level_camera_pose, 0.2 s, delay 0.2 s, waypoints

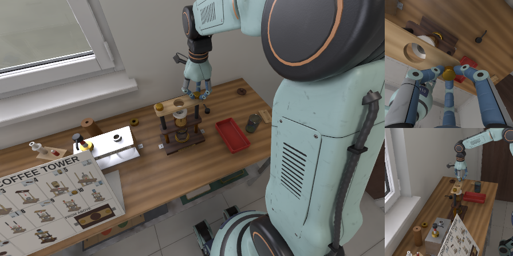R 19 438 470, 0 100 0, 91 0 41, 20, tips 0 -18 146, 15 10 146, -14 9 146. Base. Camera 713, 0 81 58, 100 0 0
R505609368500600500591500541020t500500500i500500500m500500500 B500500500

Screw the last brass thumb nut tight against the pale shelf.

R504609367500600500589500455005t500514493i483488490m517488489 B500501500
